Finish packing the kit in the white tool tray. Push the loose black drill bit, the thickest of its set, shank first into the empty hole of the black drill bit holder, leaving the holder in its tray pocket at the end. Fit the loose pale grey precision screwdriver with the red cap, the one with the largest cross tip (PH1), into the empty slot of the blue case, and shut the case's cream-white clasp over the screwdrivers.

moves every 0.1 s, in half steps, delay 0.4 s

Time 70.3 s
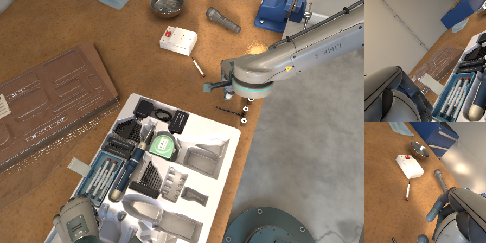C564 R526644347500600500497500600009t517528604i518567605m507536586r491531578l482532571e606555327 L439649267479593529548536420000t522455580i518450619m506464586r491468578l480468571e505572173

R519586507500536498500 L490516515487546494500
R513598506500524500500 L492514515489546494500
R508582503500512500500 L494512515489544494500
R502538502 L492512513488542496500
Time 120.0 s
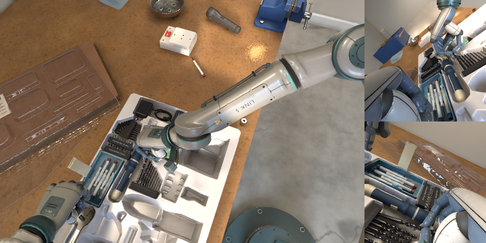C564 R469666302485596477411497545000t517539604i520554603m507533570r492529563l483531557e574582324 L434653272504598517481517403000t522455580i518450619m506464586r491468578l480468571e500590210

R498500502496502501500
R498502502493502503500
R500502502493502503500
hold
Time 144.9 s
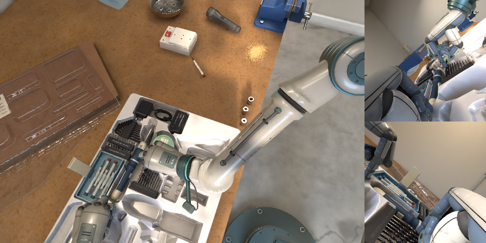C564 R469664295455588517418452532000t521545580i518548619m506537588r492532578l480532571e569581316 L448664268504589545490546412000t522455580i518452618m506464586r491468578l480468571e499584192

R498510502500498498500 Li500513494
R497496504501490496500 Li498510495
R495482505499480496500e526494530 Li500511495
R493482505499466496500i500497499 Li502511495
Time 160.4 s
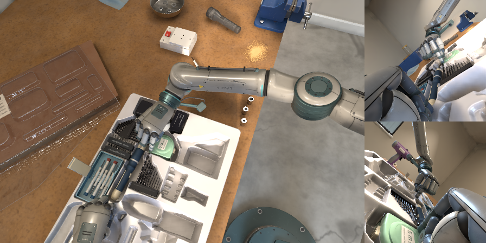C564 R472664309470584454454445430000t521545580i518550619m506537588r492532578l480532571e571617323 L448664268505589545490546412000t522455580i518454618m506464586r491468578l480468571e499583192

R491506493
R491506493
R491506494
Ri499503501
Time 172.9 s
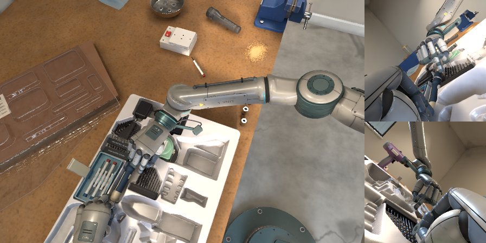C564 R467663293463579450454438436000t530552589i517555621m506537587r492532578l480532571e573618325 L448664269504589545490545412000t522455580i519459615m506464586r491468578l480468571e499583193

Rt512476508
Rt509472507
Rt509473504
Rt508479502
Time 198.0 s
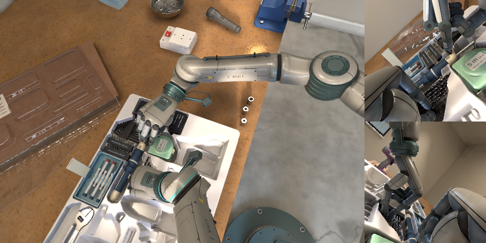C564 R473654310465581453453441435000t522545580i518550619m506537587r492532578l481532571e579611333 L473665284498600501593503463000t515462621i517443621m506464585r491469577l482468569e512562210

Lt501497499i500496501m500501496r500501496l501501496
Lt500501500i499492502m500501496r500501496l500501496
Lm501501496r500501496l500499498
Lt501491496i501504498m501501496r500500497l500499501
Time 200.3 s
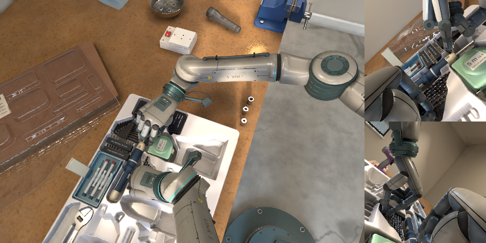C564 R473654310465581453452441435000t522545580i518550619m506537587r492532578l481532571e579611333 L473665284497600501593503463000t515462619i519450619m506464587r491468579l482468570e512562210

L496490499497500491500t499506503i498489503m500499502r500500501
L496488499497500493500t499505503i498490504
Li498495502m500499501
Lt500500501
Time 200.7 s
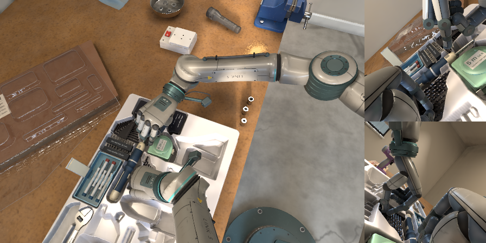C564 R473654310465581453452441435000t522545580i518550619m506537587r492532578l481532571e579611333 L473665284499600501593501463000t516461618i520449618m506464585r491469577l482468569e512562210

Li499502499
Lt501498500i500502500
hold
hold
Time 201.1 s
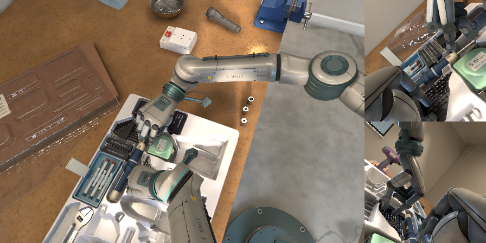C564 R473654310465581453452441435000t522545580i518550619m506537587r492532578l481532571e579611333 L472663284503600499593497463000t514466622i517438622m506464587r491469578l482468570e512562208

Lt500499500
hold
Lt500499500i500501500
hold
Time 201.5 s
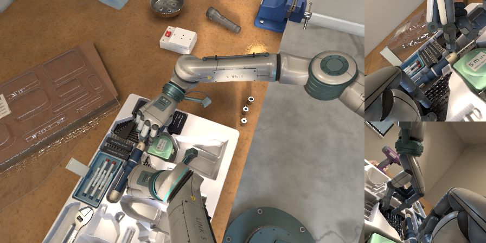C564 R473654310465581453452441435000t522545580i518550619m506537587r492532578l481532571e579611333 L472663284503600499593497463000t515465622i517440622m506464587r491469579l482468570e512562208

hold
L504500499
L507502497
hold
hold
L500500500
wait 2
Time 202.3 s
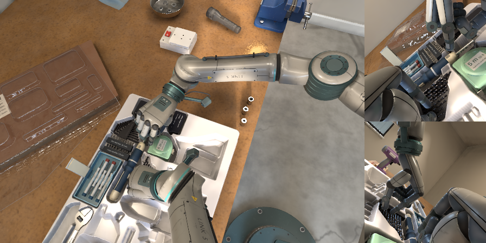C564 R473654310465581453452441435000t522545580i518550619m506537587r492532578l481532571e579611333 L473664284503600499593497463000t515463622i517441622m506464587r491469579l482468570e512562208

L498502502
L496504501
L496508501
L498512500
L500516500
L498518500
L498518500
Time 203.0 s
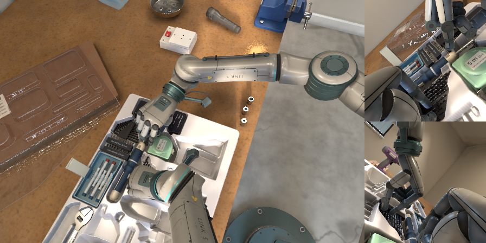C564 R473654310465581453452441435000t522545580i518550619m506537587r492532578l481532571e579611333 L473664284503600499593497463000t515463622i517441622m506464587r491469579l482468570e512562208

hold
L496518497t502499501
L496518497
Lt502496501i500505499
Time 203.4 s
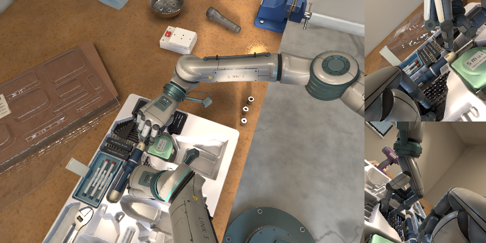C564 R474654310465581453453441435000t522545580i518550619m506537587r492532578l481532571e579611333 L473664284503600499593497463000t514463621i517441622m506464587r491469579l482468570e512562209

L498520498
L498522498t501496500
L496524497t501495500i500503499
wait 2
Lt502497499i500501500m500501499r500500499
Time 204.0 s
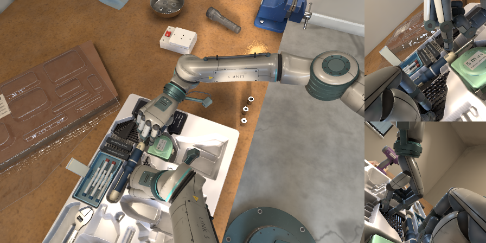C564 R474654309465581453453441435000t522545580i518550619m506537587r492532578l481532571e579611333 L473664284503600499593497463000t514462622i517446621m506463587r491469579l482468570e512562209

Lt502495498i500502499m500502496r500501497l501500498
Lr500501496l501501497
Li500502499m500502496r500501496l501501496
Lm500502496r500501496l501500497
Lm500502496r500501496l501500497
Lm501502496r500501496
hold
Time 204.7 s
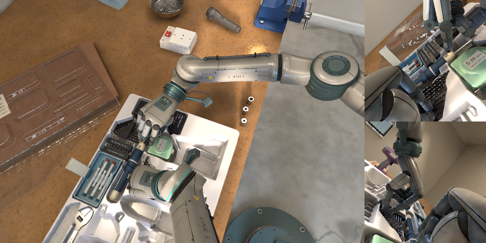C564 R474653309465581453453441435000t522545580i518550619m506537587r492532578l481532571e579611333 L474664284503600499593497463000t513461621i517449619m506464585r492470575l482469567e512562209

L494518497t502497500i500499501m500501499r500499500l500500501
L494512497t502501500i499495502m500499503r500499503l500500502
L496508499t501504500i499492502r500498505
L498504500t501504500m500499503r500499503l500499502
L500504498m500499503r499499503l500498505
Lt501503501
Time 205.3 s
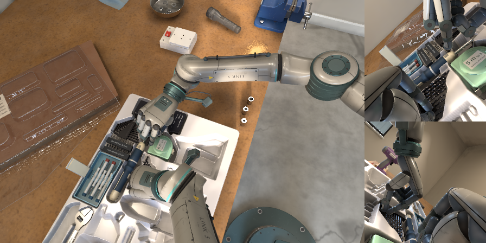C564 R474654310465581453453441435000t522545580i518550619m506537587r492532578l481532571e579611333 L473664284503600499593497463000t514461622i517448620m506465582r492470572l482469564e512562209

hold
hold
Lt500501501i500499500
Li499499500l500500501
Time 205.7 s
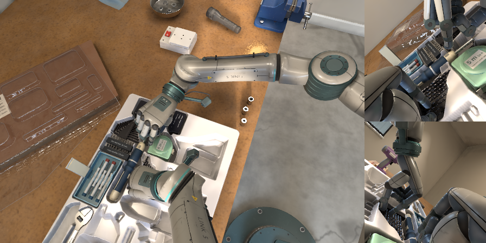C564 R473654310465581453452441435000t522545580i518550619m506537587r492532578l481532571e579611333 L473665284503600499593497463000t515464621i516441622m506464586r491469577l482468568e512562209

Li499498500
Lt499502501
L500502500
L502502500501500504500t499503501
L502502498503500507500
L502504498503500507500
L502506498501500504500
L500506500501500504500
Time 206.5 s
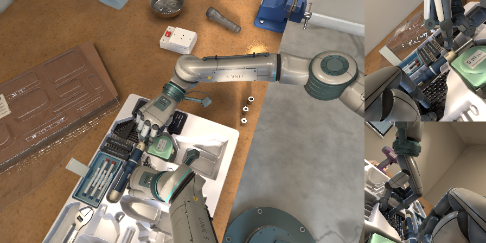C564 R473654310465581453452441435000t522545580i518550619m506537587r492532578l481532571e579611333 L473664284502600499593497463000t515464622i516440622m506464587r491468578l482468570e512562209

L500506500t500505501i500501500
L500506500500500500500
Lt500505501
Lt500506501
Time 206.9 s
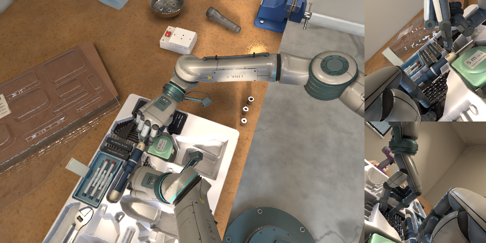C564 R473654310465581453452441435000t522545580i518550619m506537587r492532578l481532571e579611333 L474664284498600501593502463000t515463622i516439622m506464587r491468578l482468570e513561210

L500504498t500503501i500501500
L500500500498500498500t501496499i501506499m500500499r501501498l501500500
L498496502499500496500t501488496i502514496m500502496r501501496l501501497
L494494501t502481492i503520493l501501496
L491494503t499500501i499496501m500499502r500500501l500499502
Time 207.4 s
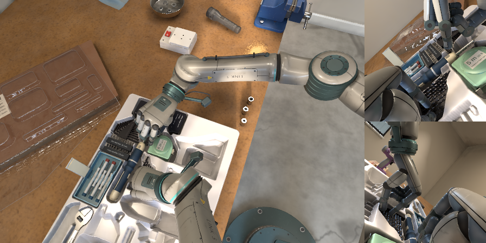C564 R473654310465581453452441435000t522545580i518550619m506537587r492532578l481532571e579611333 L473665284498600501593503463000t515463621i516440622m506464587r491468578l482468570e513560210

L491496503498500500500m500499503l500499502
hold
L498500502500500500500l500500502
hold
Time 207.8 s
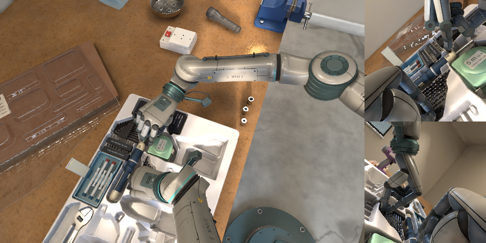C564 R473654310465581453452441435000t522545580i518550619m506537587r492532578l481532571e579611333 L474664284500600501593500463000t515462621i518451619m506465584r492469576l482469567e513561209

hold
hold
L500500500
hold
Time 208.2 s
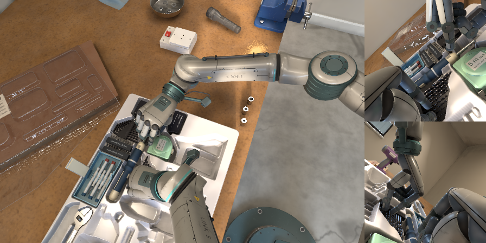C564 R473654310465581453452441435000t522545580i518550619m506537587r492532578l481532571e579611333 L472664284500600500593500463000t515463622i516443621m506464586r492469578l482468569e513561209

hold
L500502500
L500506500
L500508500500500498500
L500510500t501499500
Lt501500500
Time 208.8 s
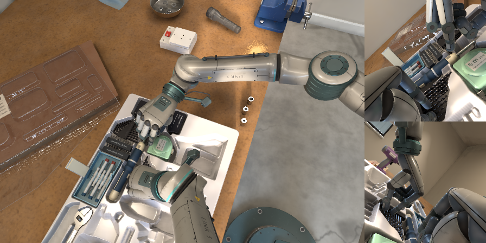C564 R473654310465581453452441435000t522545580i518550619m506537587r492532578l481532571e579611333 L472664284500600500593500463000t515463622i516442621m506464586r492469579l482468570e513561209

hold
hold
L498504500t501495500i501504499
L498500500
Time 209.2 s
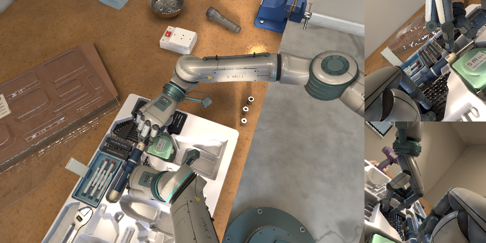C564 R473654310465581453452441435000t522545580i518550619m506537587r492532578l481532571e579611333 L473664284501600500593499463000t514462622i516442621m506464586r492469579l482468570e513561210

L498498500i501504499e497502495
Lt500494499e497502495
Lt500495498m500500499r500500498l500500499
Lt500493497i500502499m500502496r500501496l501500497
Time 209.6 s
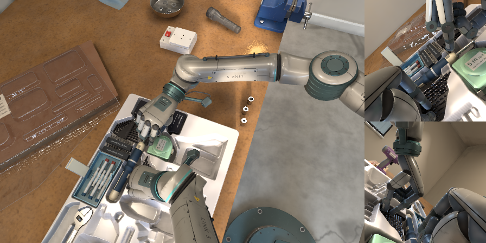C564 R473654310465581453452441435000t522545580i518550619m506537587r492532578l481532571e579611333 L473664284501600500593499463000t514462623i517444621m506464586r492469579l482468570e513561209

Ll501501497
Lt500494498m500502496r500501496l501501496
Lm500502496r500501496
Lm500502496r500501496l501500498
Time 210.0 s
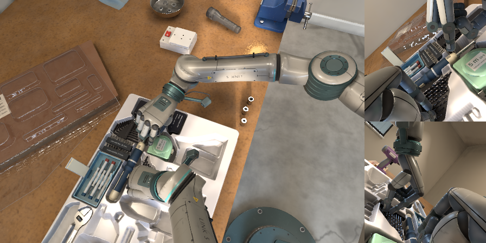C564 R473654310465581453452441435000t522545580i518550619m506537587r492532578l481532571e579611333 L472664284501600500593499463000t515460622i517447620m506463586r492469578l482468570e513561209

Lt500497500i500498501m500500503r499499504l500499505
Li498490502
Li500498501
Li500501500m500500501r500499501l500499502
Lt499497499i499497500
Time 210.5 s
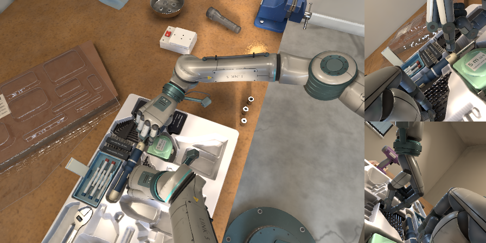C564 R473654310465581453452441435000t522545580i518550619m506537587r492532578l481532571e579611333 L472664284501600500593499463000t515459622i517447620m506464584r492470573l483469565e513561209

Lt499499499i500503499
Li501504499
L502502498i500503499
L504504499t499499500i500501500
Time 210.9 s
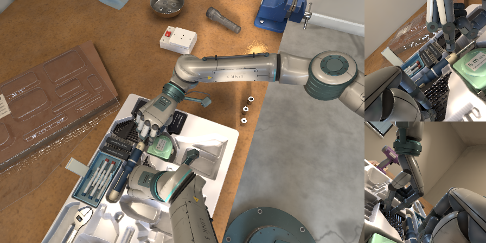C564 R473654310465581453452441435000t522545580i518550619m506537587r492532578l481532571e579611333 L472664284501600500593499463000t516459623i517443621m506463586r491469579l482468570e513561209

L502504500
L500506500t499500500
L500506500i500503499
Lt500495498i501504499m500501499r500501498l500500499
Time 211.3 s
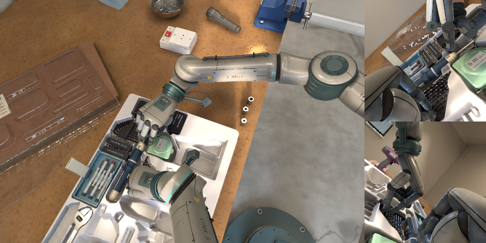C564 R473654310465581453452441435000t522545580i518550619m506537587r492532578l481532571e579611333 L473664284501600500593499463000t516460622i517445621m506463586r491468579l482468570e513561209

Lm500502496r500501496l501500497
Lr500501496l501501496
L500504500i500503499m500502496r500501496l501501496
Lt500495499
